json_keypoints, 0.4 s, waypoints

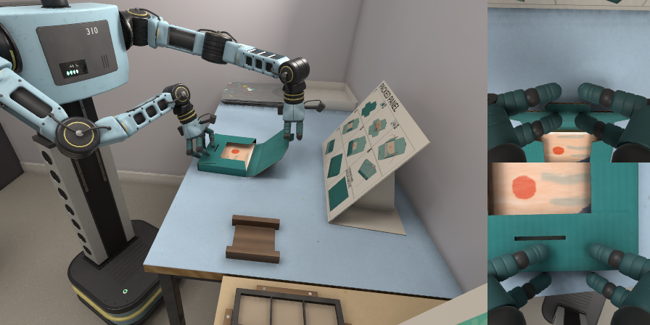R 390 179 20, 39 14 -91, 34 -94 0, 38, tips 18 -27 111, 19 27 111, -19 27 111, -19 -27 112. L 648 306 95, 11 4 -99, 35 -94 0, 14, tips 19 16 107, 19 -14 107, -19 -15 107, -19 14 107. Base. Camera 910 -458 532, -42 72 -56, 85 52 3
{"right": {"points": [343.2, 162.5, 129.1, 380.5, 206.3, 19.8, 400.0, 151.8, 20.0], "thumb": [18.3, -26.9, 111.1], "index": [18.6, 27.2, 111.4], "middle": [-18.6, 26.9, 111.2], "ring": [-18.6, -27.2, 111.5]}, "left": {"points": [634.0, 300.9, 214.5, 653.8, 289.8, 95.4, 641.8, 321.8, 95.4], "thumb": [18.6, 16.0, 107.5], "index": [18.6, -14.4, 107.0], "middle": [-18.6, -14.5, 106.6], "ring": [-18.6, 14.3, 106.6]}, "base": [0.0, 0.0, 0.000]}

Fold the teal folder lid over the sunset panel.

{"right": {"points": [343.7, 162.9, 125.1, 379.5, 208.0, 15.4, 400.2, 149.9, 15.6], "thumb": [18.4, -29.1, 112.3], "index": [18.6, 29.9, 113.6], "middle": [-18.6, 26.9, 111.1], "ring": [-18.6, -27.7, 111.4]}, "left": {"points": [618.4, 295.8, 197.5, 642.9, 285.1, 79.1, 629.8, 320.3, 79.1], "thumb": [18.6, 16.7, 109.4], "index": [18.6, -17.1, 109.5], "middle": [-18.6, -16.5, 109.2], "ring": [-18.6, 17.0, 109.2]}}
